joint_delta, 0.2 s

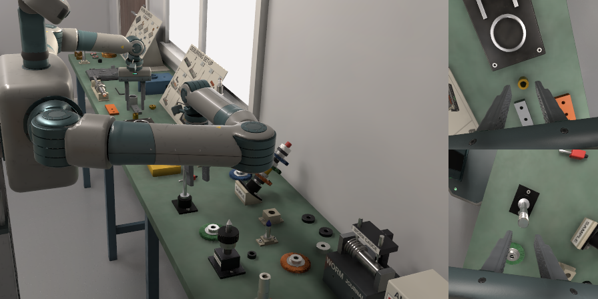R joints 89 25 -88 123 90 -96 -7, 466 -69 971, 2 -7 -100, 97 26 0, 44. L joints 93 86 -103 84 -89 81 -102, 464 717 904, 0 0 -100, -99 17 0, 48. Torso joints 706. Base. Camera -14 -1385 1730, 35 83 -43, 93 -37 5

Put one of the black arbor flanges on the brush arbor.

R508540473457461487315520 L497498498498501496499500 T502 B500500500
